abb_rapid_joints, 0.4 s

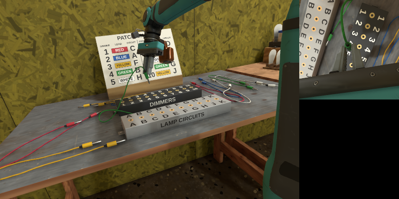R joints 7 -1 100 20 92 63, 612 7 168, -14 37 -92, 95 32 -1, 12. Camera 4 355 312, 81 -46 -36, -53 -84 -11
MoveAbsJ [7.4,-0.9,99.7,20.4,92.2,62.6], vmax, fine, tool0;
g_MoveTo 12.2;

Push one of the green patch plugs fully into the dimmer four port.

MoveAbsJ [11.3,8.2,99.2,31.0,101.1,46.9], vmax, fine, tool0;
g_MoveTo 0.0;
